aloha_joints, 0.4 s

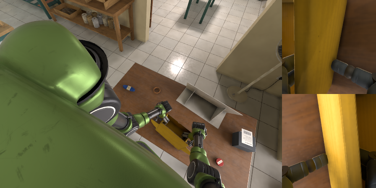R joints -17 16 44 -22 -79 -71, 427 -114 780, -23 25 -94, 2 97 25, 3, tips 0 -8 125, 12 11 130, -12 12 127. L joints -12 4 63 -12 -75 -73, 416 110 793, -6 -45 -89, -7 89 -45, 12, tips 0 12 126, 12 -17 130, -12 -18 132. Torso joints 822. Base. Camera 80 46 1810, 35 34 -88, 70 -72 0
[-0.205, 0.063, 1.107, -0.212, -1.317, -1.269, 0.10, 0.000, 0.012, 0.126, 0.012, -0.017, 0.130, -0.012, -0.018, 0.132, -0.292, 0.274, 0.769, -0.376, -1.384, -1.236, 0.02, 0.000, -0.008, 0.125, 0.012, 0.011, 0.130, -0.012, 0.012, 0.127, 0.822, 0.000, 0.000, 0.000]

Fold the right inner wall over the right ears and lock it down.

[-0.214, 0.073, 1.087, -0.235, -1.318, -1.255, 0.00, 0.000, 0.003, 0.122, 0.012, -0.003, 0.122, -0.012, -0.016, 0.132, -0.292, 0.289, 0.735, -0.374, -1.377, -1.237, 0.00, 0.000, 0.004, 0.116, 0.012, -0.003, 0.119, -0.012, 0.005, 0.129, 0.822, 0.000, 0.000, 0.000]
